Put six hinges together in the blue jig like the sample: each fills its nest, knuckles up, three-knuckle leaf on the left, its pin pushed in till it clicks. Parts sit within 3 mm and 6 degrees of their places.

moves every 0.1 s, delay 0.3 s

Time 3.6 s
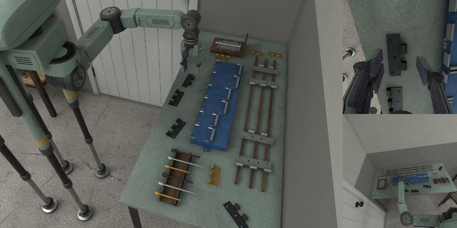C549 R520701498506600497591494460053e430651524

R500501499
R499509498
R498518498500499499500
R499521499
R500519500
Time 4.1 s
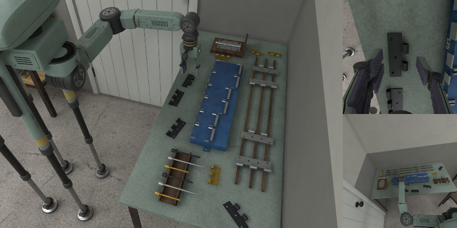C549 R520701498506600498591494460053e430652524

R500513500
R499508500500500500481
R499504500
R500502500
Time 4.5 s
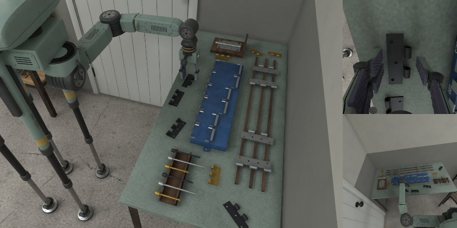C549 R519709497506600498592493461053e429655525

hold
hold
hold
hold
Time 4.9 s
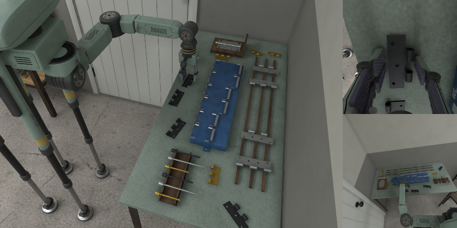C549 R519711498506600498592494461042e429656525

R501502499500500500492
hold
hold
hold
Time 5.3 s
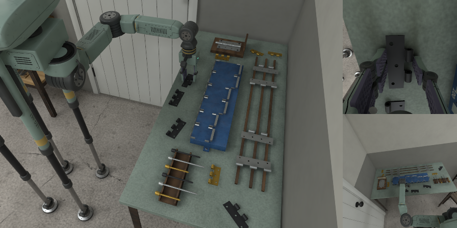C549 R519711498506600498592494461041e429656525

R500491500
R501480499499498500490
R504470495500485500500
R509467489500470500500
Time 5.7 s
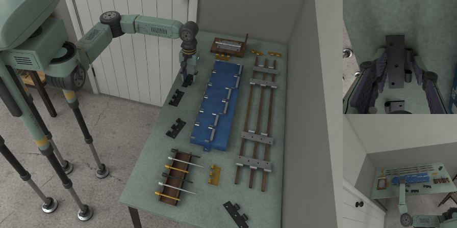C549 R519711497506600498592494461041e429656525

R516474480500462500500
R522483472500459500500
R526492466500458500500
R527497467500458500500
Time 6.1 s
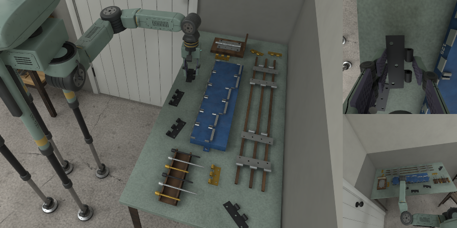C549 R523698493506600500600494496041e434648522

R527499466500458499500
R527500465501457499500
R526502466501458499500
R525504468500460499500
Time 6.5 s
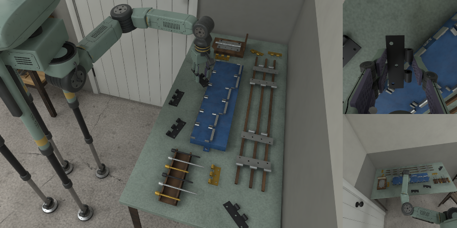C549 R534695478505600503583494555041e449643513

R519507476500468499500
R512508484500477499500
R505506493500487499500
hold
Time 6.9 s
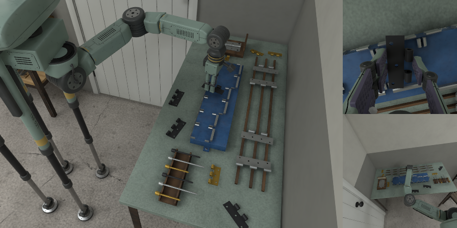C549 R544697465502600506542494591041e462641502

hold
hold
R501504500499500500500
R501507500
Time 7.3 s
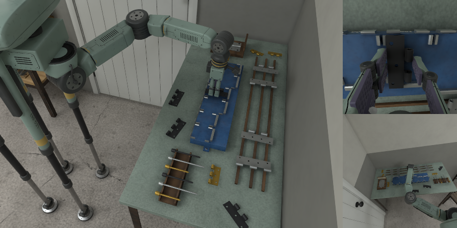C549 R545699464502600506531493595041e463642500

R501508501
R500507500
R500506500
R500504500
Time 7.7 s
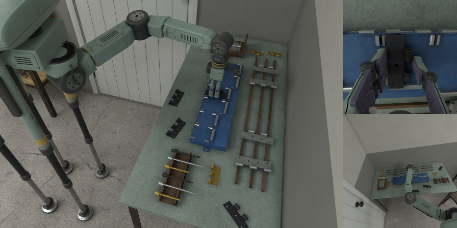C549 R546701464502600506531494595041e463643501

R500502500
R500501500500500500510
R500501500500500500506
hold
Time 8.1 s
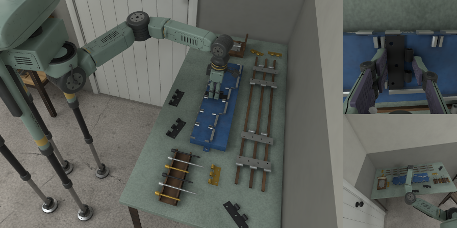C549 R546703464502600506531494595041e464644501

hold
hold
hold
R500492500
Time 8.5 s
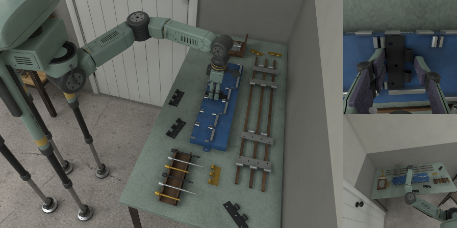C549 R546703464502600506531494595047e464644501

R498484500499503500507
R487482500499516501500
R475485501498530501500
R467491501497538502500
R462496501498541502500
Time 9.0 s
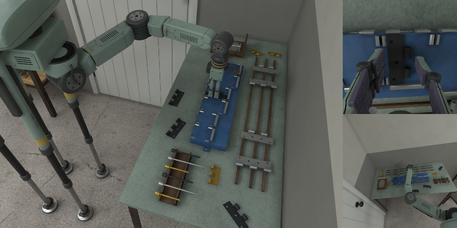C549 R544698464502600505540495592054e462642502

R460499501498542503500e476508521
R460500501498541504500
R460501501498541504500
R459501501499542504500
